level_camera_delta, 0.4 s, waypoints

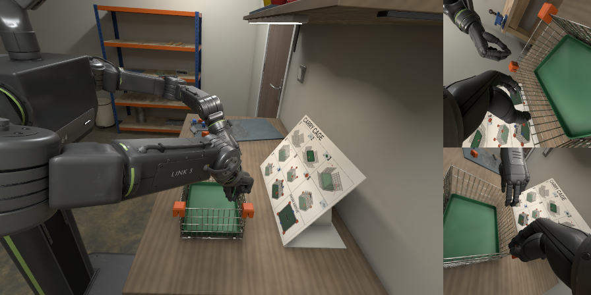R 51 399 445, -1 100 0, 60 0 80, 0, tips 13 35 104, 20 41 105, 5 41 105, -8 35 51, -18 34 46. L 54 407 606, 40 92 8, -23 2 97, 45, tips 13 -10 105, 20 -68 105, 6 -68 106, -9 -33 54, -18 -33 49. Base. Camera 1409, 3 49 87, 100 -6 0

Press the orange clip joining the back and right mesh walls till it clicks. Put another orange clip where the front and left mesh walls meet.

R548500501500500499500t501502499i499499500m500498499r500500499l500500500 L473509614498480505499t500500500i500500500m500500500r500500501l500500500 B500500500
